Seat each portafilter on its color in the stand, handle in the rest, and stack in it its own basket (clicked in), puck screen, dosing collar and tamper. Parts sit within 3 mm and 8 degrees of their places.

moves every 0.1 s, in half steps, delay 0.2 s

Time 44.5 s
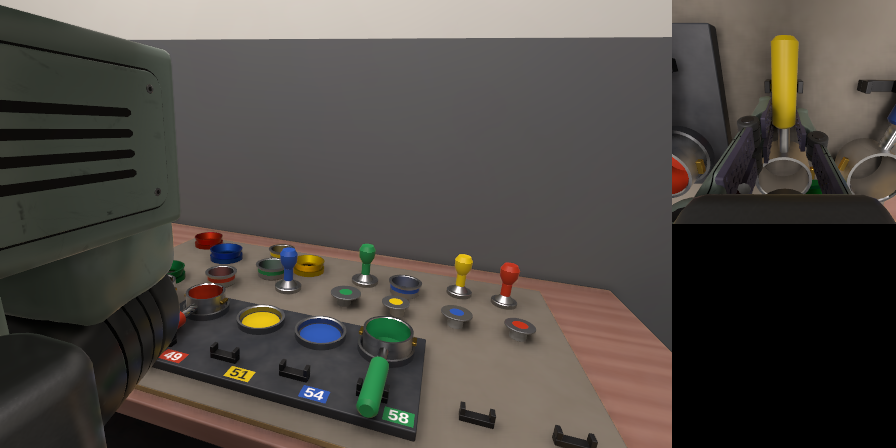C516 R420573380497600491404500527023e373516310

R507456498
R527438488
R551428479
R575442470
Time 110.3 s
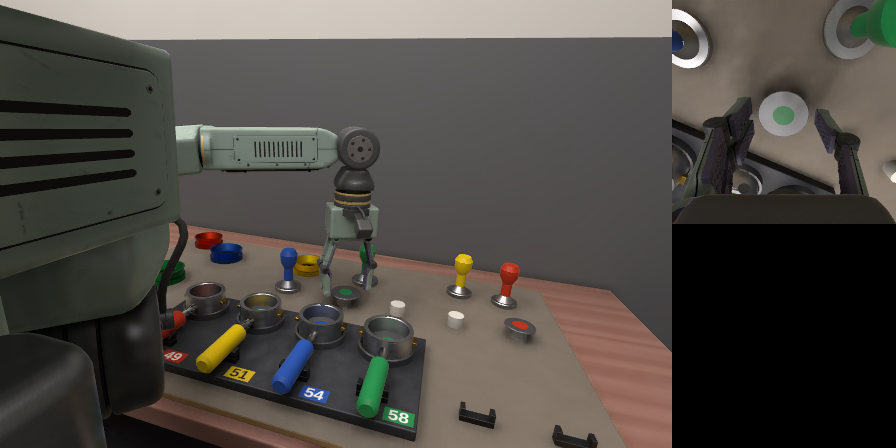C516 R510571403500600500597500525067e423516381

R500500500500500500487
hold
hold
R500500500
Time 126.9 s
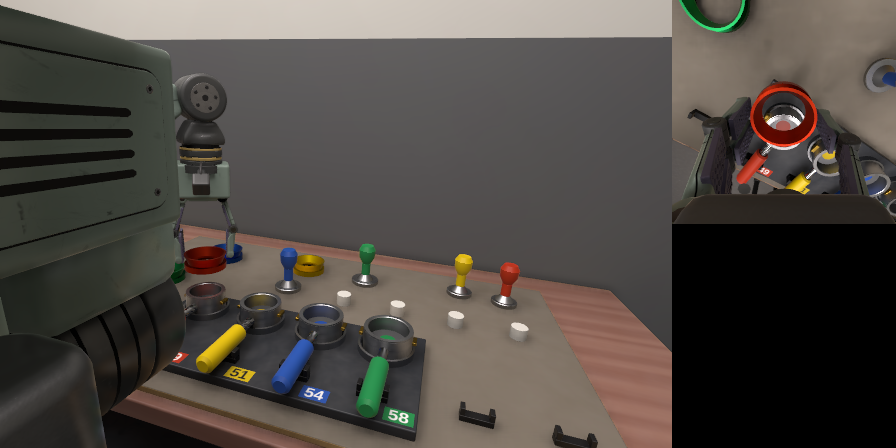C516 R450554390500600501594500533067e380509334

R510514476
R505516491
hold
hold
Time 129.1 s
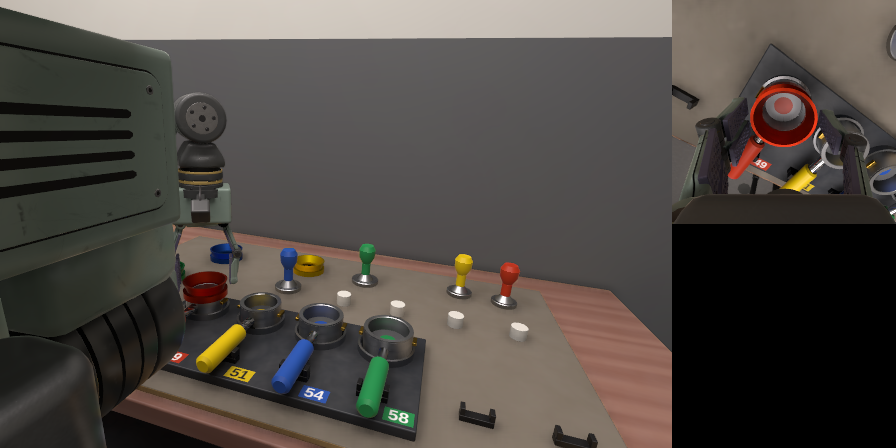C516 R451560384500600500595500533074e379512332

R436486565500518500500e497510501
R427494575500522500500e502484494
R423498578500524500500e504484499
R418502580502524501500e504502512
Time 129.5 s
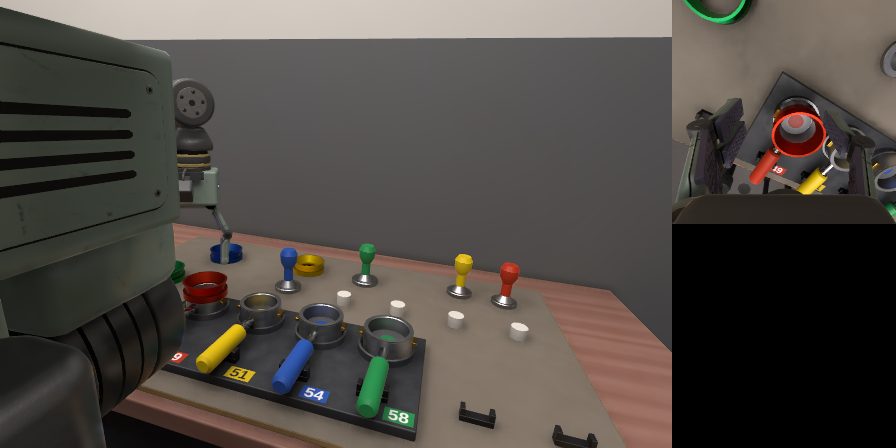C516 R441556394501600500597499523088e379512332

R423514578502522501500
R429528573501520503500
R445540557501516503500
R468546533501510503500
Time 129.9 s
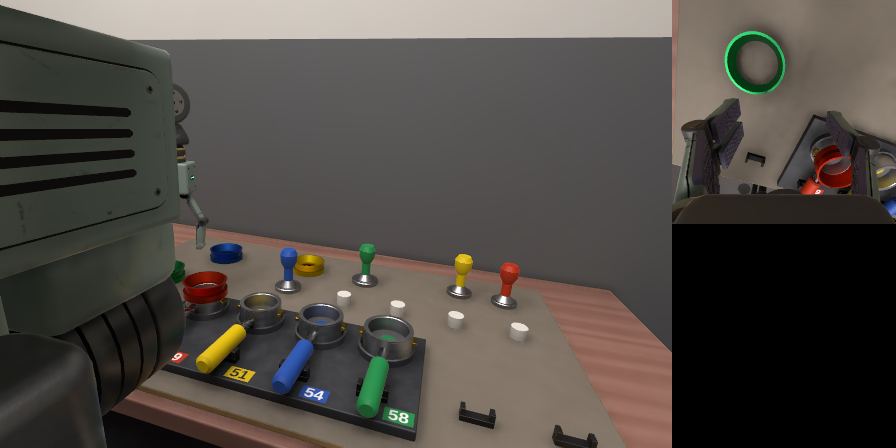C516 R424558411501600499600499505088e380515336

R487536513
R497518503502502501500
hold
hold
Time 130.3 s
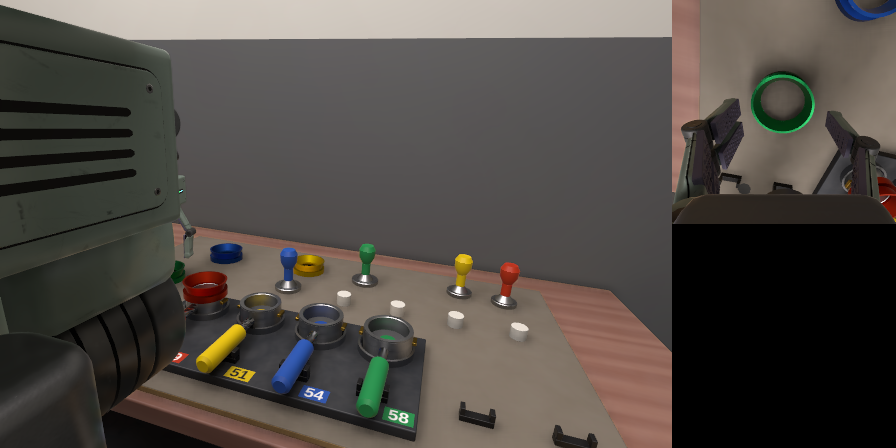C516 R418566418500600499600500499088e379519338

hold
R500514500
R500526500
R499530502
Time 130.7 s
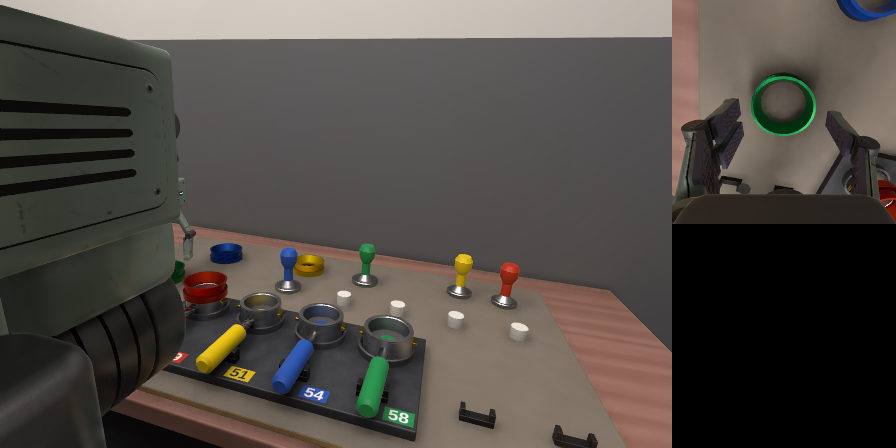C516 R418566418500600500600500499088e379519337

R499526502
R500518500
R500510500
hold
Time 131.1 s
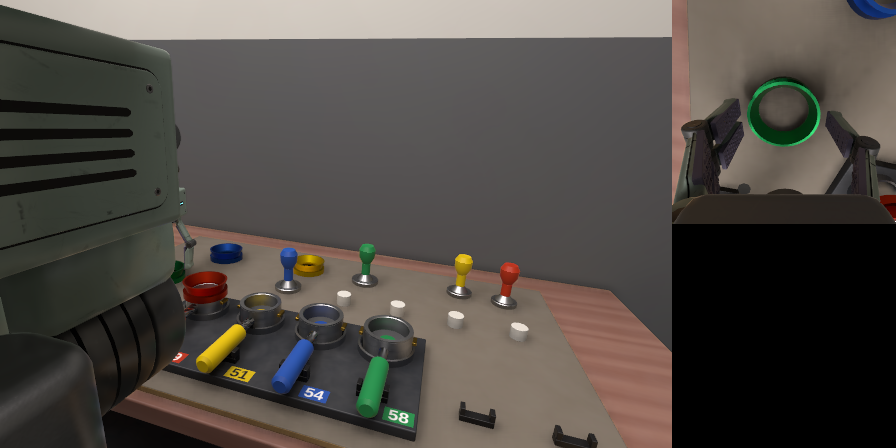C516 R418572418500600500600500499088e379522337

hold
R500498500500500500485
hold
hold
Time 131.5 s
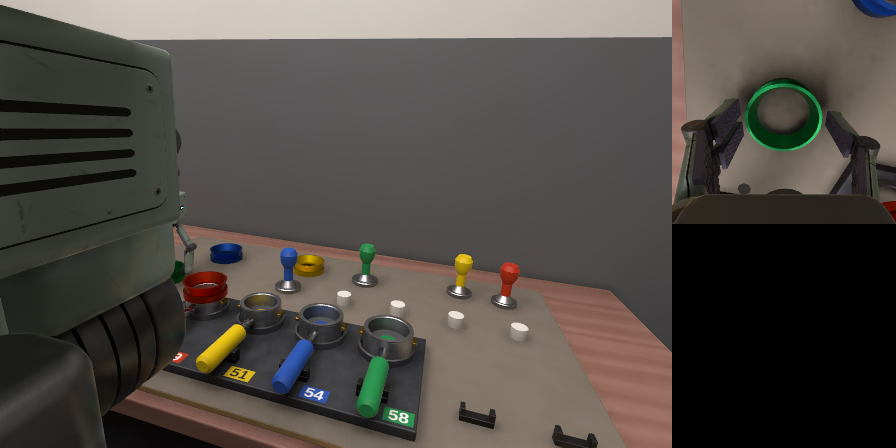C516 R418573418500600500600500499088e379522337

hold
R500498500
R501478498
R506452496
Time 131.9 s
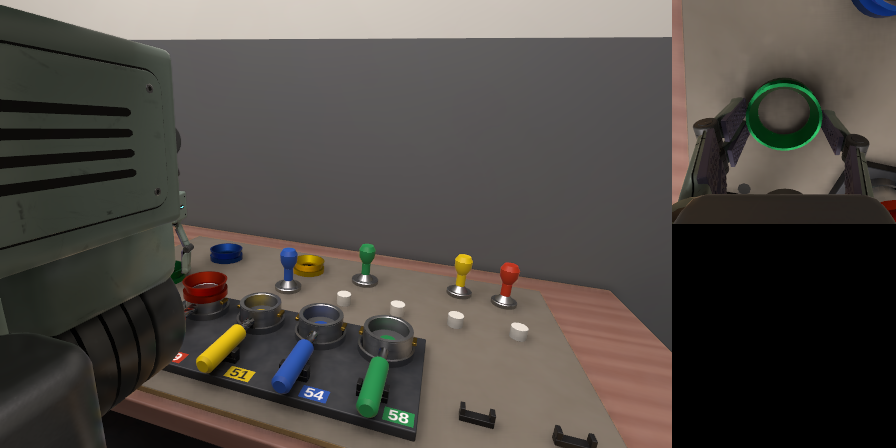C516 R418572418500600500600500499077e379522337

R523428487
R545418479
R568428466
R584450456500500500500
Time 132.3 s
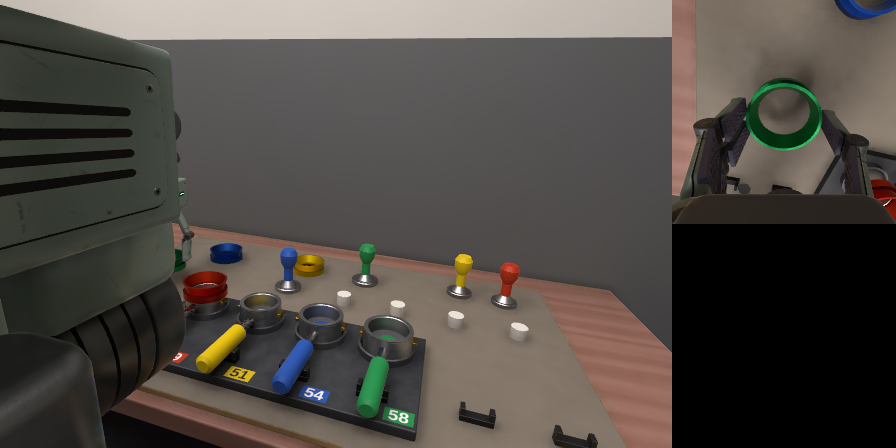C516 R422561416500600500600500499076e380515338

R594474451
R601488450
R602498448
R602500448e523474525
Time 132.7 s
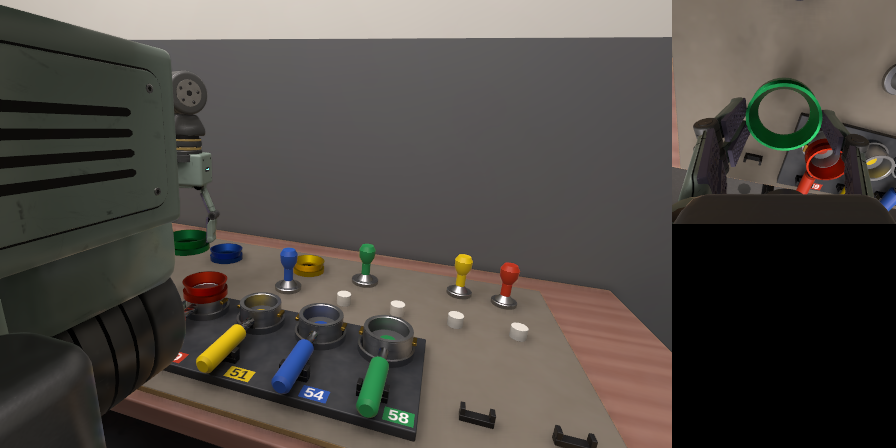C516 R440551406500600501600501499076e383509340

R604502448
R602502448
R602502448
R602500448
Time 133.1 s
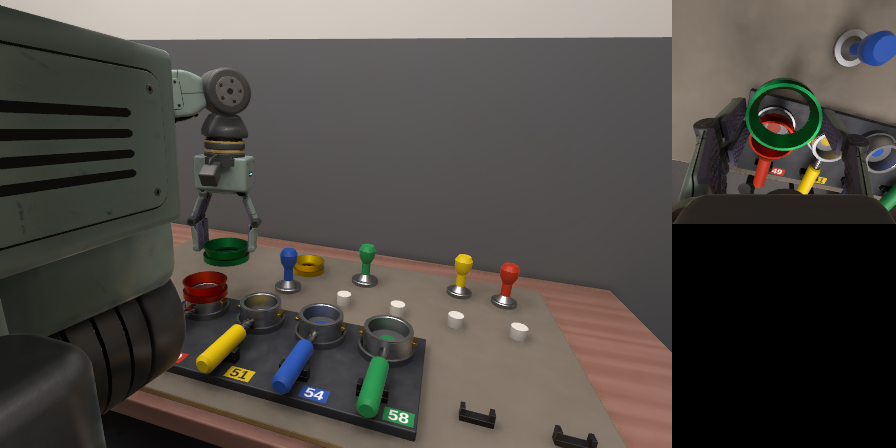C516 R462551395499600500600501499076e389503346

R604500446e551498563
R601500450e558500566
R603500450e567504571
R604500448e577504572
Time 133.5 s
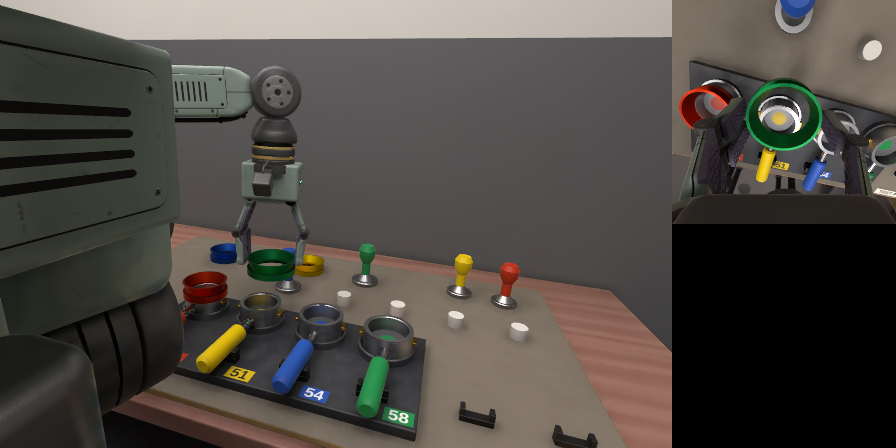C516 R484551384500600500600500499076e400501359

R603500446e586498565
R599502449e593504563
R599506449e597502556
R594512453e599510550
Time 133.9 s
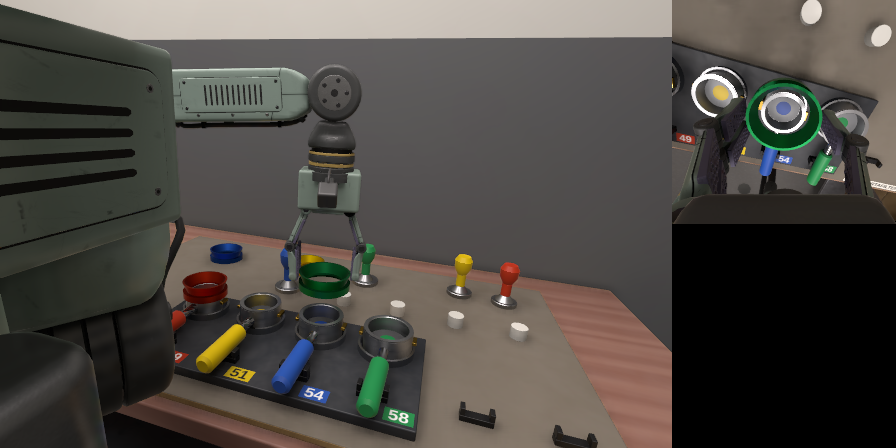C516 R506552372499600500600501499076e419500373

R568520466e577526541
R543528479e547528529
R518526491
R505518497
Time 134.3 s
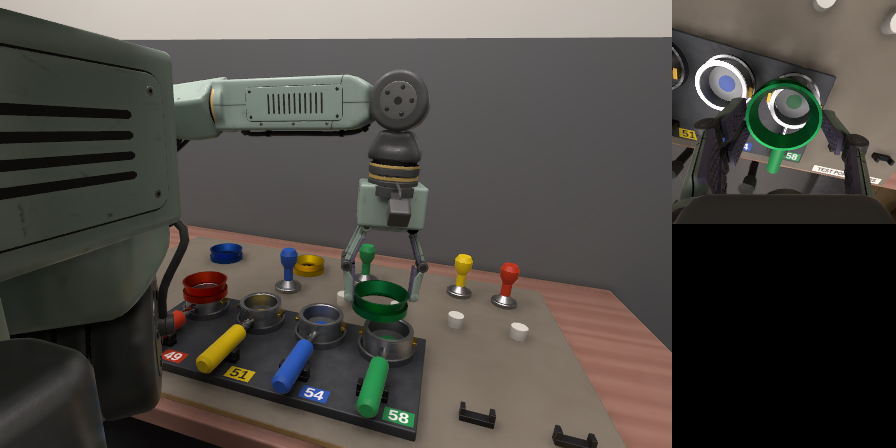C516 R523555364499600500600501499076e436504382

R500508500
hold
hold
R500504500
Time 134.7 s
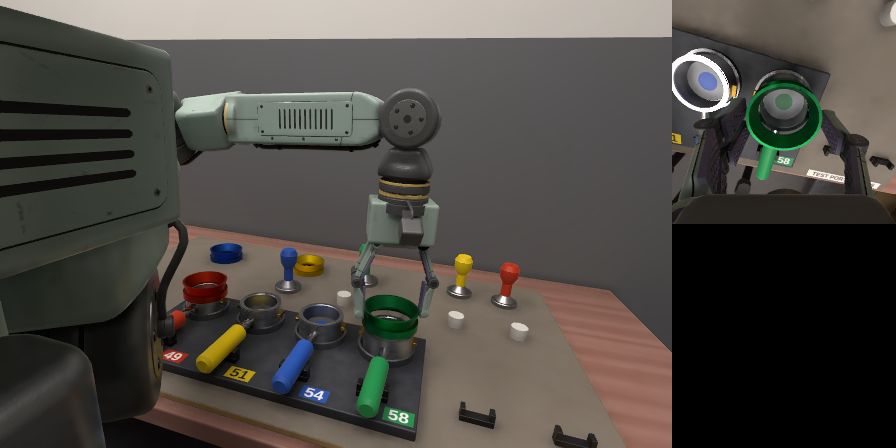C516 R524558363500600500600500499076e436505382

R499510502
R499516502
R500518500
R501512498
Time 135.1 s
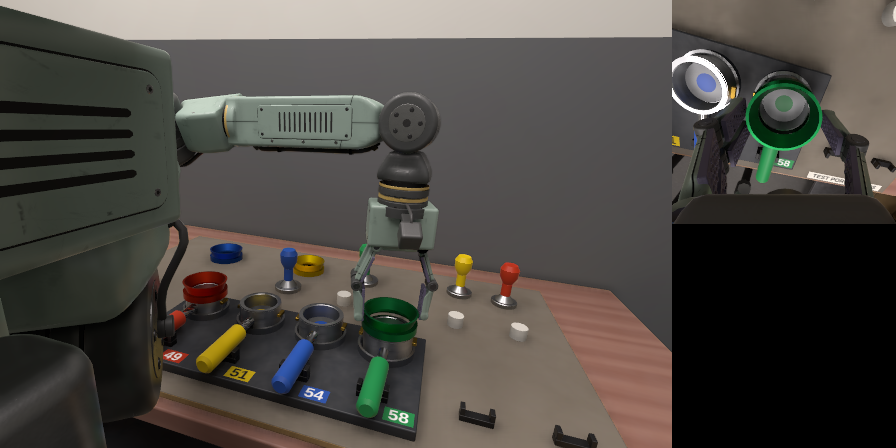C516 R524560363500600500600500499076e436506383

hold
hold
R500502500500500500510
R500502500500500500506
